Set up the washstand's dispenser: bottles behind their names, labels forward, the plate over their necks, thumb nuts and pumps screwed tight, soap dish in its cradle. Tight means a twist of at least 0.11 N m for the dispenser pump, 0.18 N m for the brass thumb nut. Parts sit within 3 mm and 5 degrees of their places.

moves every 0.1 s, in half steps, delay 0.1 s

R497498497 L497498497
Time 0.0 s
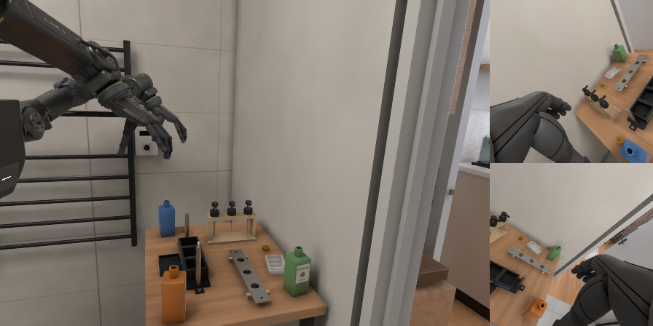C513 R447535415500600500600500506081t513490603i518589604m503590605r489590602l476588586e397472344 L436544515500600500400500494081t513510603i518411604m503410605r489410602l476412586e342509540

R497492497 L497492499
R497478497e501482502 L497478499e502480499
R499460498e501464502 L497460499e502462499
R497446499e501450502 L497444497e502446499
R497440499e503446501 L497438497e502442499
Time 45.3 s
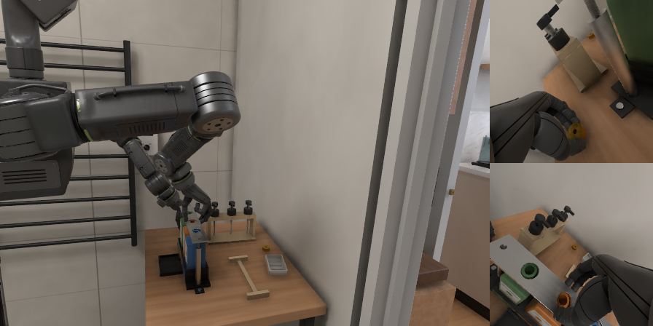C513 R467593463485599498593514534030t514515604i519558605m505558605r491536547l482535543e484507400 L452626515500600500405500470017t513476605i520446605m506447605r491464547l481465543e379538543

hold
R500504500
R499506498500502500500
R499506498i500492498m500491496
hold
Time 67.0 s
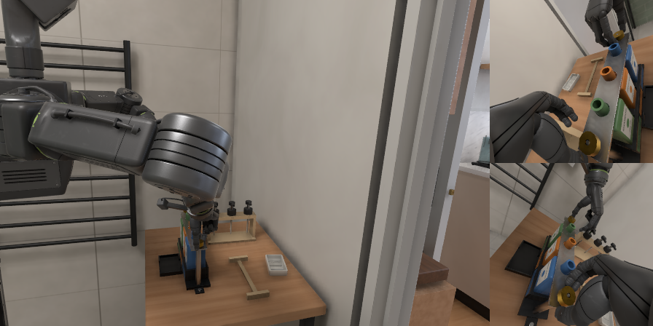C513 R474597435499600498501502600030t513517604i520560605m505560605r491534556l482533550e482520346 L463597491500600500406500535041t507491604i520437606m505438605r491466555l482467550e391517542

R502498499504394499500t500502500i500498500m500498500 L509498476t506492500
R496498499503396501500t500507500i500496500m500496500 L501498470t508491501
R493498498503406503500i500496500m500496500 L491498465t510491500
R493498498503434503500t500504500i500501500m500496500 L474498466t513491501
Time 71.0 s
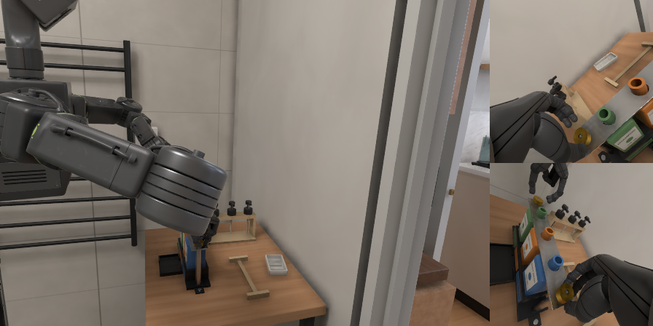C513 R475597434499600499559501580010t505530603i521555605m504551605r492536547l482535542e480533345 L457593491500600500404500473032t513483605i520439605m505439605r492466555l482467550e390525542

R490498508502570499500t509510498i498492498e530492579
R488500508501570502500t509508498i498493498e551398633 L496504501
R489500506500578500500t510506499e550328688 L497510503e500504500
R496498501497576499500t511504500i499495499m501499500l500500501e531324692 L497518503t500494500i500504500m500505500e502510499
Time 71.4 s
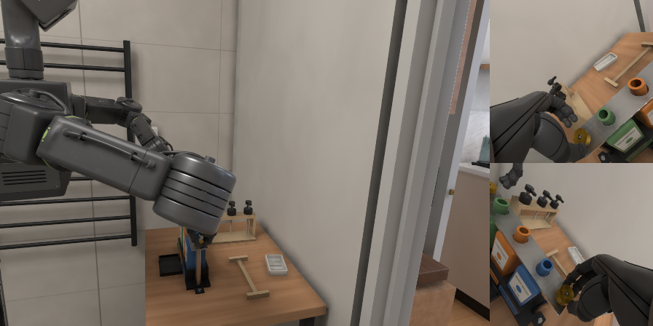C513 R474597435499600501586501550007t501532601i520555605m504549604r492536547l482535542e484533356 L457593490500600500404500473032t513483605i520439605m505439605r492466555l482467550e390525542

R499498498496558495500t512497502i499499500m501502500r500499502l501499502e509374644 L494522506i500510500m500510500
R501498497496536495500t512490503i499504500m501507500r500498506l500499504 L493520504t500494500i500507500m500504500
Rt511488503i500506500m500508501r500499505l500499506 Lt499500500i500505500m500505500
R502498499t510490502i500505500m500507501l500499505 L501508497t500494498i500502499m500502499
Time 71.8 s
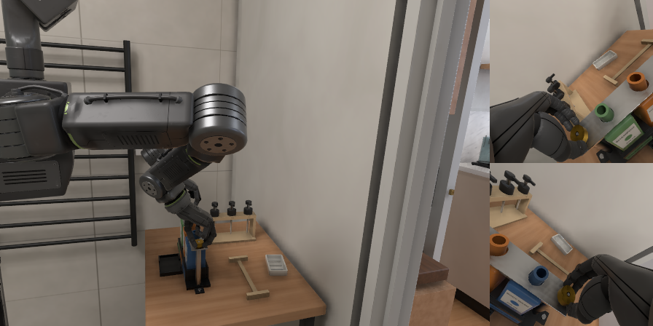C513 R474597435500600501598500520016t503527603i520556605m505554605r492534549l482534545e488512379 L456596491500600500404500473021t513479605i520445605m505446605r492466555l482467550e390527542

Rt507494500r500500502 Lt502479493i499510496m499509496r500500498l501500498
R499500498500488500500t503498500m500501500 L499502498500516500500t504467485i498516494m499514493
R497500499500462500500t501500500r500500502 L499500498500548500500t506464482i497517493m499514493r500500497
R497500499500434500500t499501500 L499500498500580500500t506464482i497518493m500514493l500500498
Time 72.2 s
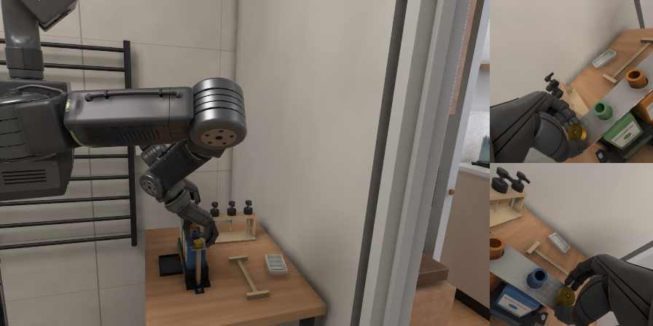C513 R474597435500600500598500518031t514517604i520561605m505561606r492534553l482533549e487510381 L457597491500600500403500475016t512477604i520447604m505449604r492466554l482467548e390527542

R497500499500412500500r500500502e498492415 L499500498500602500500t506465483r500500498e471448514
R497498499500400500500e493510387 L499500498500610500500t505467484i498518493m500513494r500500498l500500498
R497498497500398500500e486528374 L499500496499610498500t504470486i498516494m499511495r500500498e515426495
R496498495502402499500t500503500i500497500m500496500e483532383 L496500495497606499500t504473489i498515495m500510496r500500498l500499498e540410481
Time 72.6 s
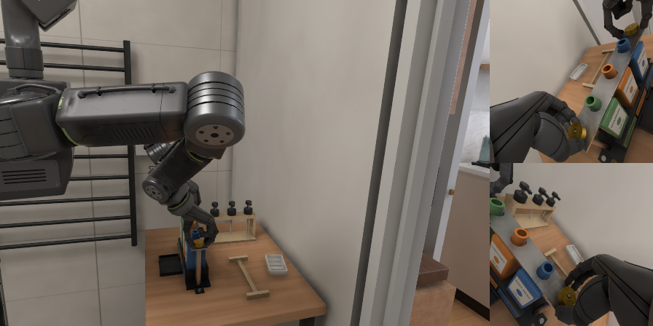C513 R474597436500600499584501555030t513518604i520561605m505561605r492534555l482533550e487509370 L457597491499600500402499521016t512476604i520446605m505449604r492466551l482467546e386521544

R497498497504418499500t500509500i500491500m500491500e481524409 L499500498499592496500t504475490i498514495r500500498e546432479
R497498499504434499500t500504500i500498500m500498500e483514436 L503498501499580496500t506476491m500511496r500499498l500499498e525486492
R497498499502446499500t501516495i499493498m500494497r500500498l500500499e489506459 L503498501501574496500t508478492i498512496m499511496
R497498499502462499500t502528488i498487495m500488494l501500498 L500500500499584498500m499509496
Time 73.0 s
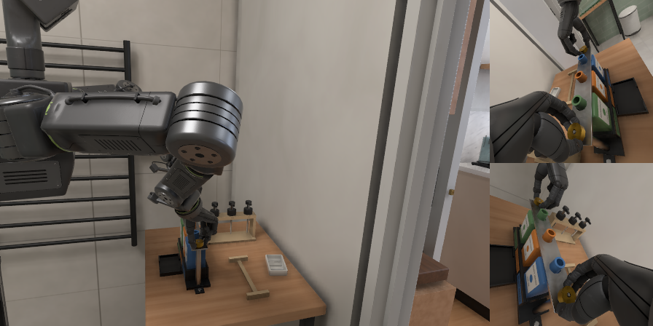C513 R474597435500600500550500587021t513522605i520556606m505555606r492534556l482533550e485513355 L457597491499600500426499567016t511476604i520446605m505448604r492466549l482466544e390510542

Rt503534483i498481493m499483492r500500497 L497500499497598499500t504478492m500508497r499499499l500499499
Rt503531484l501500498 L497500499496608499500t501478492m501507497
Rt503533483i497479492m500483492r500500498l500500498 L495500497496616499500t500477491i498515495e550548478
R499498503500510500500i496481493r500500498l500500498e501512496 L495500497496618501500
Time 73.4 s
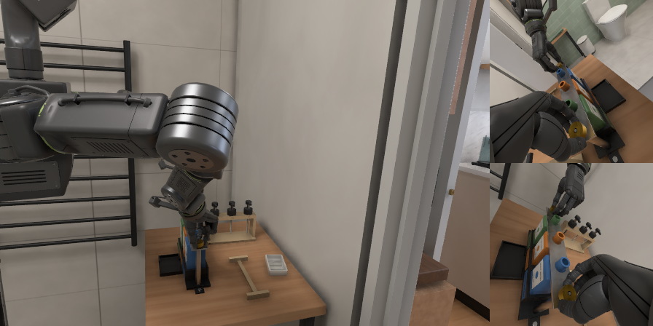C513 R474597435500600500535500594015t514526604i521555605m503553604r492534553l483533547e484513352 L457597491500600502464498593016t515476604i520445605m505449604r491465547l482465543e391520542

R499498503500526500500r500500498l500500498e498534494 L496500499496618501500e583516456
R499498503500540500500 L496500499498618501500t502477491m499510496r500499499
R499498503500548500500r499500498l500501498e501550497 L496500499498616501500t502480493i498513496m499508497e591490443
R499498503500550500500 L496500501500592500500t501491498i499506499m500504499r500499500
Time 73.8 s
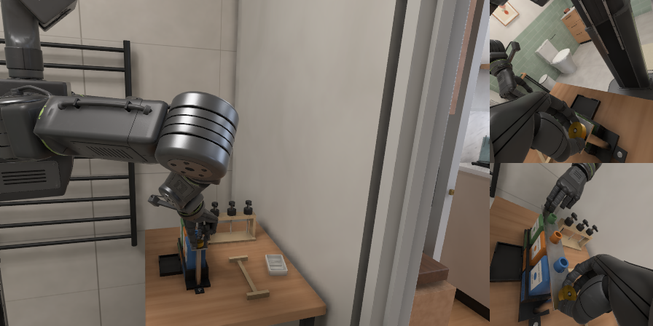C513 R474597435500600500544500590015t513526604i521554605m504553604r492534551l482533545e484517351 L457597491501600500525500597016t513475604i520445605m505448604r491465547l482464543e402524537

R499498503500552500500t505533483i496483493m501484492r500501498 L496500501501560502500t500501500i501500500m501500500r500501501e552480464
R499498504500552500500 L497500503501532502500i500499500m501498500
R499498504500552500500t506531485i496484494m500485493l500501499 L497500503t499501500i500499500m501498500
R497498505500552500500i496485494r500501499 Lt499502500i500498500m500497500
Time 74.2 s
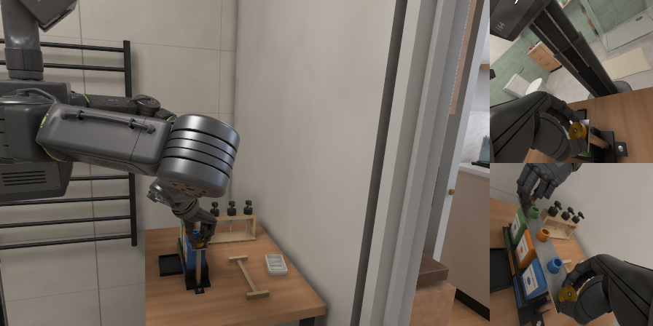C513 R474597435499600500566500575016t511525604i522553605m506554605r492535548l482534544e484523353 L457597490500600500560500580020t514477604i520443606m505447605r491465547l482464543e411522531

R497498505499552498500t508531485e510520545 L497498503500500500500t499504500i500496500m500495500
R499498504499552498500t510531485e512508555 L496498501500472500500t499504500i500496499m500494500r500500503l500501501
R499498504500552500500t512531486i496487495r499501499e514484569 L496500501500438500500i500498499m500494500r500501503l500501503
R498498507500552500500e518446595 L496500501500406500500m500497500r500501506l501502505
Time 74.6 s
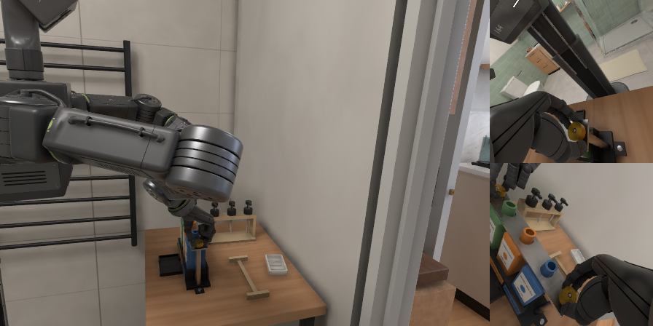C513 R473597436499600500584500555016t507525603i521552604m506554605r492535548l482535543e486527359 L457597491500600500560500580028t513481604i520439605m505441605r491465548l481465543e411521531

R499498504500552500500 L496500501500386500500i500501500m500500501l500501503
R501498504499552498500t514532485e507402624 L498498501499376498500i500501501l501502503e421480549
R503498503499552498500t516533484i498487495e497406621 L498498501497370499500m500501500r500500502l501501502
R503498501499540498500e494424597 L496498501497370499500e426468532
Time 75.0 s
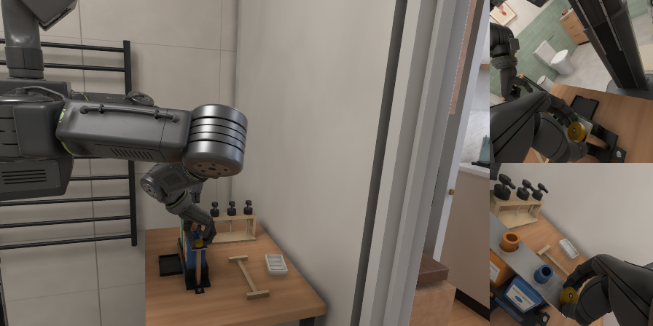C513 R473597436499600501595501531016t505525603i519552604m506554605r491536547l482535543e488518372 L457597491500600501511499599030t513482604i520439605m505439605r491466554l482467548e401519538

Rt519533484m499483492 L498498501497372499500l500500501e441464525
L499498498497400497500
Rt521533484 L501496496495438497500l500500501
Li500499500
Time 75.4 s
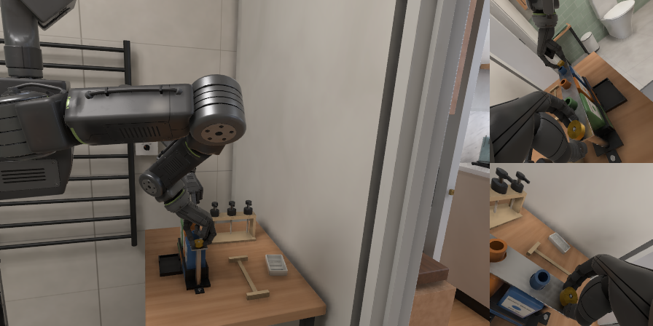C513 R474597436500600501599500515015t504525603i519551604m508555605r491536547l482535543e487509384 L457597491499600502447498585029t513482604i520440605m505440605r492466555l482468549e392513542

Rt521533483
L497498499
hold
hold
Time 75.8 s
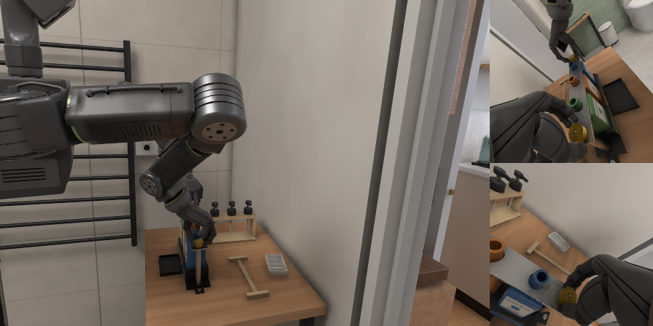C513 R474597436500600500599500515016t507524604i519552604m508554605r491536547l482535543e487509384 L457597491500600500437501577030t513482604i520440605m505440605r492466555l482468550e391512542

L498502501502478499500i500502500m500501500e503488497
L498502501503458501500t500496500i500505500m500504500e501486497
L497500499500448500500i500505500m500504500
L497496499497460499500t500496500i500506500m500505500
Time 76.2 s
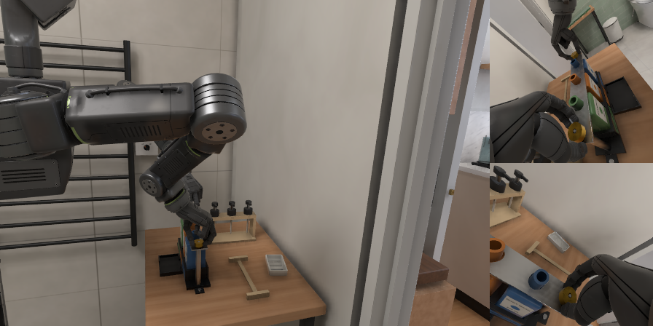C513 R474597436500600500599500515016t507524604i519552604m508554605r491536547l482535543e487509384 L457597491500600501430499572027t513481604i520442605m505441605r492466555l482468550e391510542

Lt500497500i500505500m500505500
L500498500t500501500i500502499m500502500
Rt519533483m497483491 L498500501500506500500t501488497i499506498m500504498r500500499l500499499e504494499
L498500501500528500500t503474490i498513495m499510495r500500498l500500498e513496494
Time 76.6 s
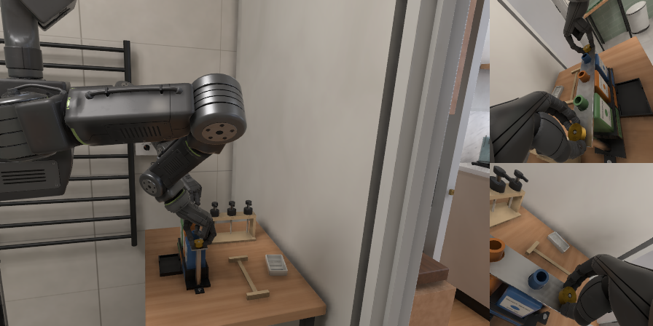C513 R474597436499600500599500515016t508524604i519552604m508554605r491536547l482535543e487509384 L457597491500600500419500559021t513479604i521445606m505445605r492466555l482468550e389512543

L499500503502548499500t504467485i497517494m499514493r500500497l501500498e501518502
L500500500502566499500t503475490i497514495m500510495l501500498
L500498500500586500500t502473489i497515494m500510495r500500498l501499498
L499498498497602499500t500471487i497517493m500511495r500500498l501500498
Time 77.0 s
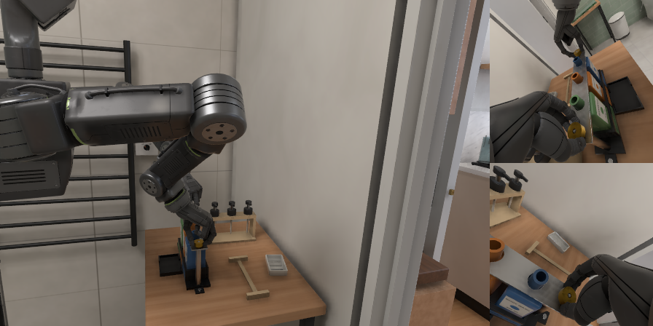C513 R474597435499600500599500515017t508524604i519552604m508554604r491536547l482535543e487509384 L457597491500600501432499573016t516476604i520446605m504448604r492466553l482467548e390513543

L497498499496612499500t499469486i497519493m500512495r500500498l500500498
L497498499496616499500t498471486i497519493m501511495r500500498l500500498e553544476
L497498499496618499500t497472487i497518493m501510495r500500498l500500498
L497498499497618499500t496474489i498518494m501509496r500499498l500499498e583516456
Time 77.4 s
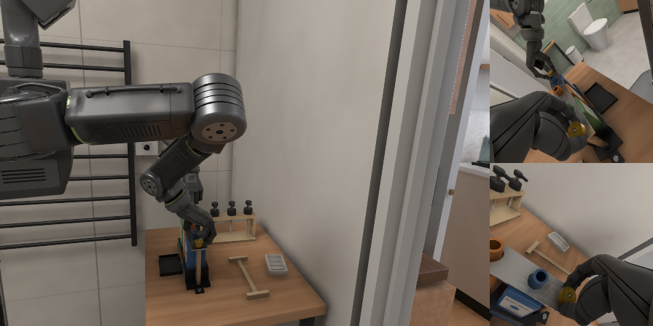C513 R474597435499600500599500515017t509523604i519552604m508554604r491536547l482535543e487509384 L457597491500600501480499598016t518475604i520445605m504448604r492466550l482467545e393523541

L497498499498618501500t493476490i498517494e588502448
L497498499498608501500t496484495i499511497m500506498e584486448
L498498501500578500500t497496499i499503499m500501499r500501501l500501501
L496498501500548500500t497501500i500499500m500499500
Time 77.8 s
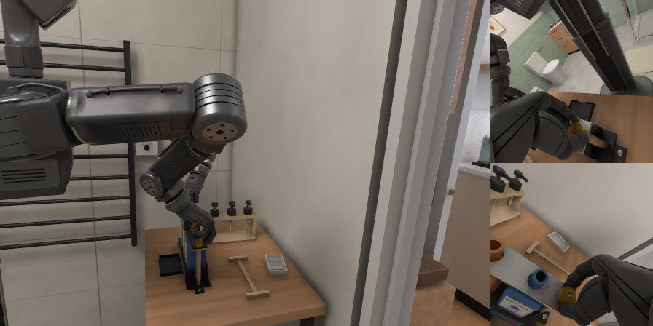C513 R474597435499600500599501515017t509523604i519552604m508553604r491536547l482535543e487509384 L457597491500600500540500592015t522474603i519445605m505448604r492466548l482466543e406524535

Lt496502500i500498500m500497500
L497498503t495502500m500497500
Lt498502500i500498500m500497500
L497500503500492500500t497505500i500496499m500494500r500500501l500500501
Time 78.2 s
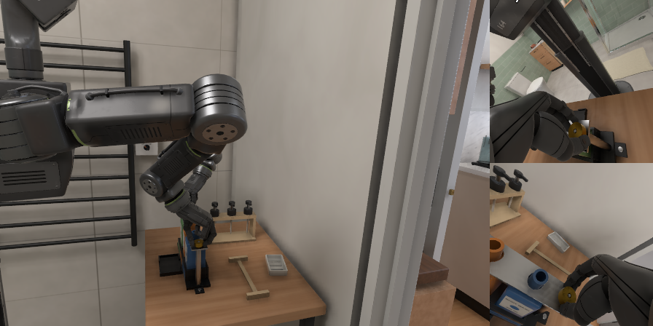C513 R474597435499600500599501515017t509523604i519552604m508553604r491536547l482535543e487509384 L457597490500600500558500582021t521477604i519442606m504446604r492467549l482467544e410523532

L499500503500466500500t495504501m501494501r500500502e483494512
L499500503500438500500t495503501i501499500m501496501r500500504l500499503
L497500503500414500500t496501500r500499503l500500503
L497500503499400498500t497500500r500499503e432488543
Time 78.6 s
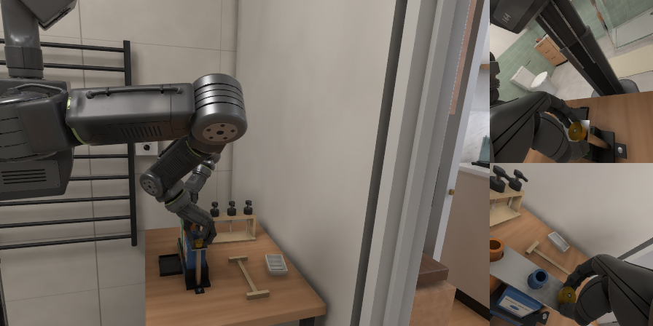C513 R474597435499600500599501515017t509523604i519552604m508553604r491536547l482535543e487509384 L457597491500600500547500588030t516482604i519439605m505439605r492467552l482467546e408522533

L499498503499394498500r500500502l501501503
Rt517535482 L499498503497390499500r500500502l501500502e434476536
L499498503497390499500
L499498503497392499500t500497500i500504500m500503501
